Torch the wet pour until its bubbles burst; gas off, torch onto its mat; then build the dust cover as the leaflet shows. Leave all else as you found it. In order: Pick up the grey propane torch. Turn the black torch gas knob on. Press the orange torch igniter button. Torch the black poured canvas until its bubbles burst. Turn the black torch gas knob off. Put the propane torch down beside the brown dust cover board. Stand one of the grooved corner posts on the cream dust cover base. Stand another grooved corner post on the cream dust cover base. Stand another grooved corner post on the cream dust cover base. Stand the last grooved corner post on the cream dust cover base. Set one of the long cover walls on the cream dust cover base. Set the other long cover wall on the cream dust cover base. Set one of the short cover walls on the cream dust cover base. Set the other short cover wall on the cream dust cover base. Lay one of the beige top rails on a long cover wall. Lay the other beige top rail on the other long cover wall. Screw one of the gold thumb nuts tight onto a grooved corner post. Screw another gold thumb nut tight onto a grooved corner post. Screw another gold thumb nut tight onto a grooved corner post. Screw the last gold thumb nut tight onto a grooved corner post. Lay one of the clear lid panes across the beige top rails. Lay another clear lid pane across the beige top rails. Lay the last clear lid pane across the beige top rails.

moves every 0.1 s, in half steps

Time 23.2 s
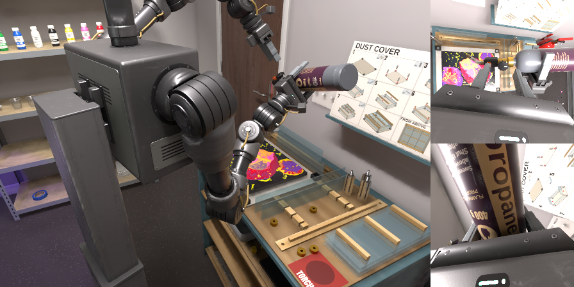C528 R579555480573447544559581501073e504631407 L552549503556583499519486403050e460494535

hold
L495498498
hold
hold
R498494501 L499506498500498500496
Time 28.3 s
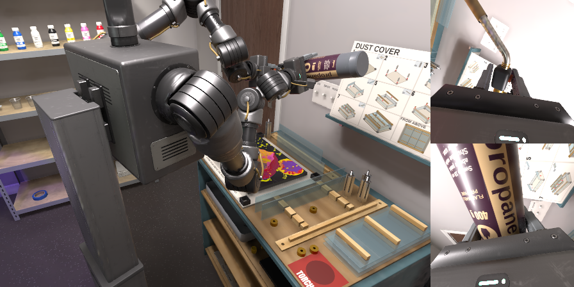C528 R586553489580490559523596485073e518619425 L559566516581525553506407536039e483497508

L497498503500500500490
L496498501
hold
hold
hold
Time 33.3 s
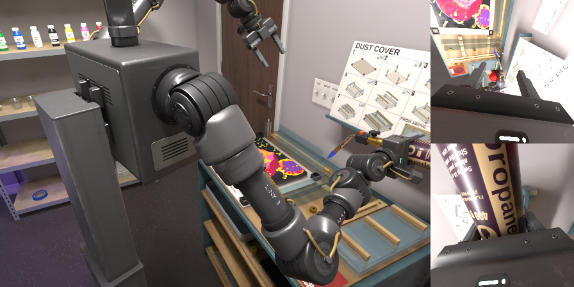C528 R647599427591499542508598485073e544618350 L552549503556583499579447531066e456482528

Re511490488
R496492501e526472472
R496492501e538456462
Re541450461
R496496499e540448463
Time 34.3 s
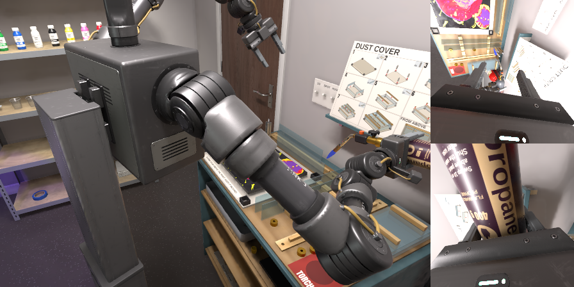C528 R646599427591499542508599485073e560598338 L552549503556583499579447531066e456482528

R492506509e514486504
R484522522e498516520
R474544541e486542541
R468558555e480554558
R463562565e476556567
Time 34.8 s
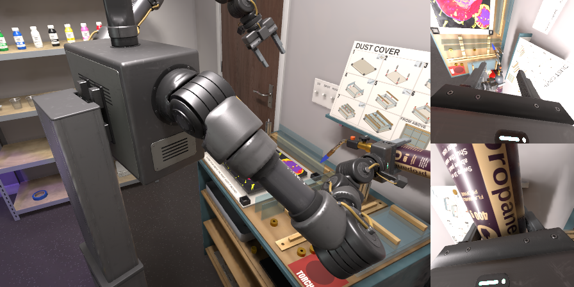C528 R642609435591499542508598484073e559604346 L552549503556583499579447531066e456482528

R464550567e479548568
R463534565e484538565
R468514560e488528559
R468502562e490522556
R468494562e492518558
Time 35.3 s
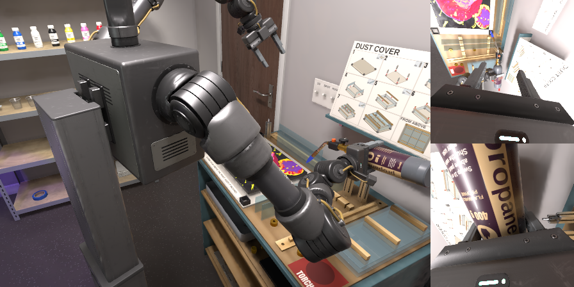C528 R634618452591499542508598484073e554614363 L552549503556583499579447531066e456482528

R468494562e492514558
R468496562e490514558
R471494563e489512561
R470494561e488510559
R468492562e487508561
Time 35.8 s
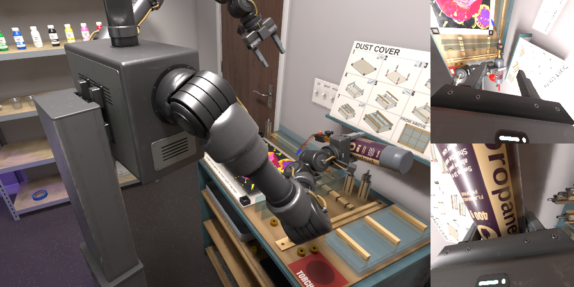C528 R627618468591499542508598484073e550618378 L552549503556583499579447531066e456482528

R468494560e486506560
R468494562e485504562
R470494561e485502562
R470494561e483500563
R470494561e481498563
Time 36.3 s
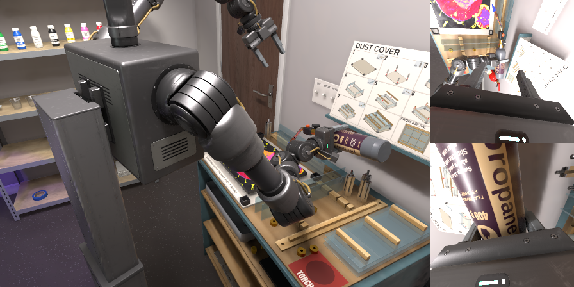C528 R620618484591499542508598484073e545619394 L552549503556583499579447531066e456482528

R470494561e481494561
R469496559e481492561 L496498499
R468494560e479492562
R468494560e477490563
R470492561e476486565
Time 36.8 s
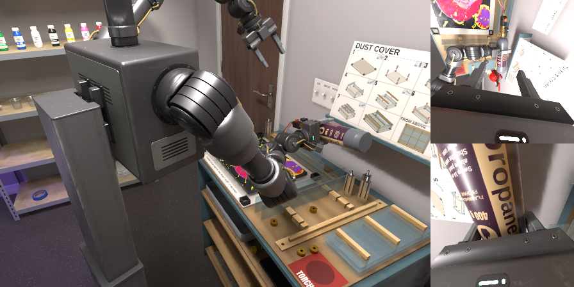C528 R612618500591499542509598485073e539617410 L552549503556583499579447531066e456482528

R470494561e475482563
R470494561e473480564
R469494559e471478565
R469494559e469476565
R468494560e470470567
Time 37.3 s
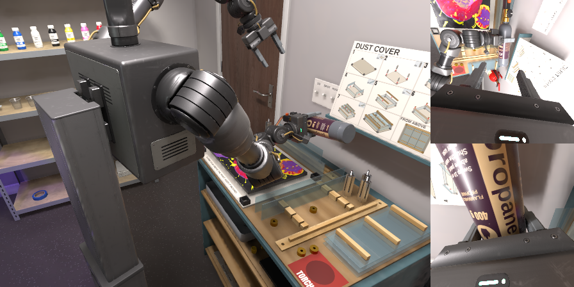C528 R605618517591499542508598485073e531612427 L552549503556583499579447531066e456482528

R468494562e465462571
R468494560e461456570
R464494555498498501500e464458563
R464494542498496501500e476472540
R467494520496492499500e497506499
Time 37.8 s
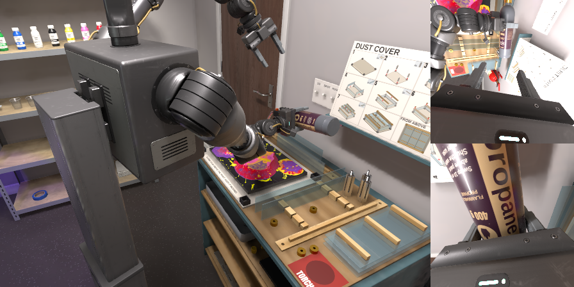C528 R597618531590499543508599485073e522602443 L552549504556583499579447531066e456482528

R475496494497490499500e517532463
R491496467497490499500e533548436
R507496447e543548426
R519494437497496499500e544542426
R525494437e542530431
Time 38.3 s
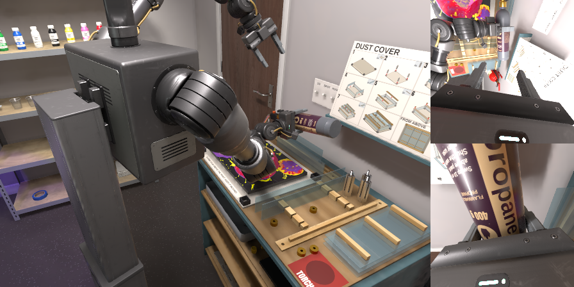C528 R595618523587500549509598485073e529612429 L552549503556583499579447531066e456482528

R527492436e539524436
R527494436e536520437
R527494436e534518438
R527494436e532512440
R527496436e530510439
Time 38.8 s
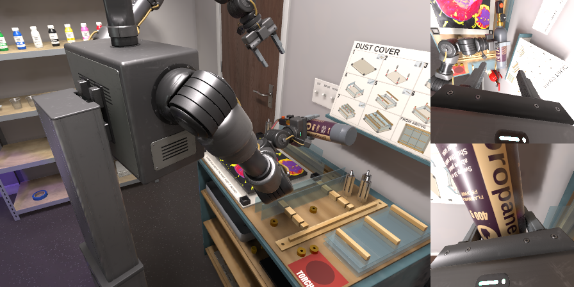C528 R603618507587500549509598485073e538617411 L552549503556583499579447531066e456482528

R526494438e529508442
R525494437e526508440
R527492436e526504440
R526494438e526500440
R526494438e524498441
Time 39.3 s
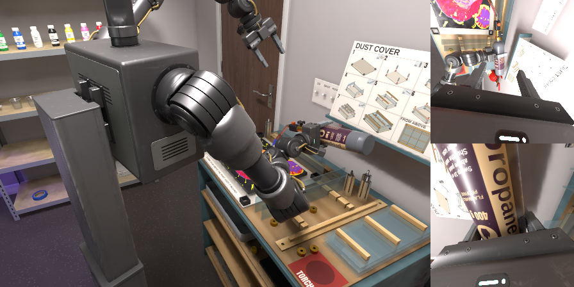C528 R610618491587500549509598485073e545619395 L552549503556583499579447531066e456482528

R526496438e522496442
R527496436e522494440
R525494437e522492442
R524494439e520490442
R526492438e519488443
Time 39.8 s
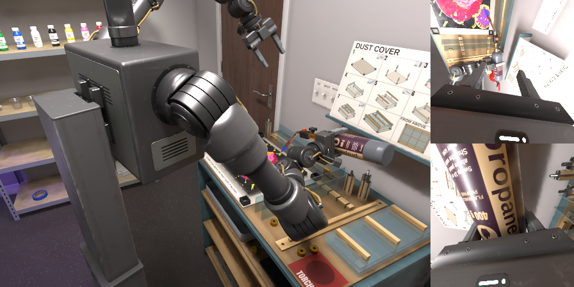C528 R617618475587500549509598485073e550618378 L552549503556583499579447531066e456482528

R526494438e519484443
R525494437e516484442
R525492437e515482444
R526494438e515480444
R526494438e515478446
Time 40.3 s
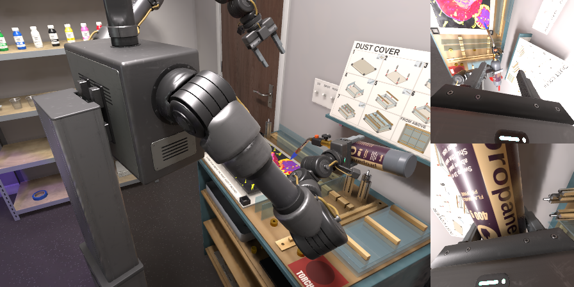C528 R625618458587500549509598485073e554613363 L552549503556583499579447531066e456482528

R526494438497502497500e514476447
R525492437e512472447
R525486437e512468443
R525474437497498499500e517460439
R525454437e521448432
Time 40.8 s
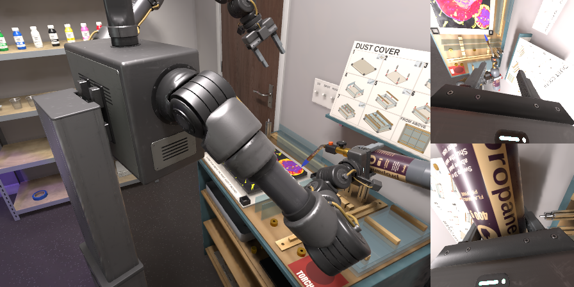C528 R632616442587499549509598485073e557606348 L552549503556583499579447531066e456482528

R526432434497498499500e524436428
R523424437497496499500e522428429
R518430447497496497500e519430439
R513444464497498497500e514446459
R506466481e507468477
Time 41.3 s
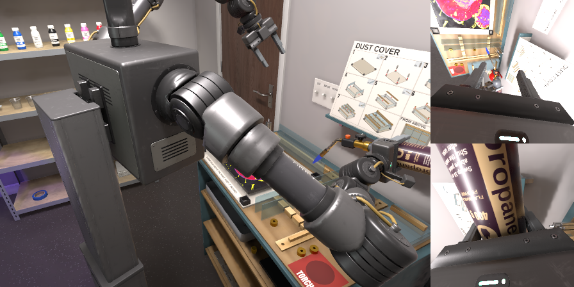C528 R638600427585499552510598485073e562590331 L552549503556583499579447531066e456482528

R502482493e503484490
Re503494497
hold
hold
hold
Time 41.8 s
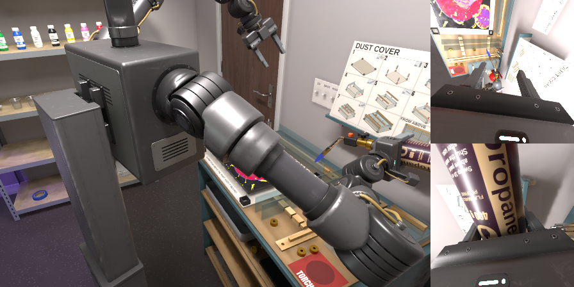C528 R639599427586499552510598485073e563588330 L552549503556583499579447531066e456482528

hold
R497494499
R497496499
hold
R496494499
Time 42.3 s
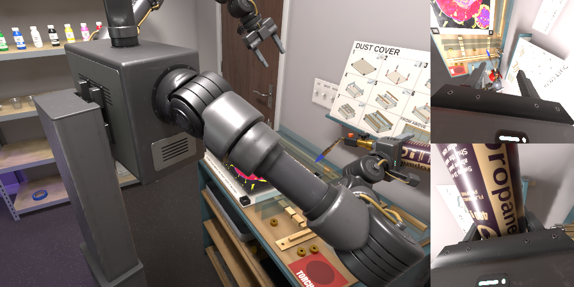C528 R639599426586499552510598485073e562588330 L552549503556583499579447531066e456482528

hold
hold
R491502505497498499500
R484512514
R470534531497498499500
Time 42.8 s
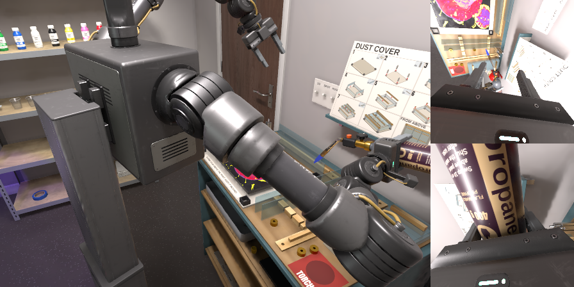C528 R638601427585499553510598485073e562589331 L552549503556583499579447531066e456482528

R460550545497496499500
R452562557
R449560560497496499500
R452544563
R457526561500498500500
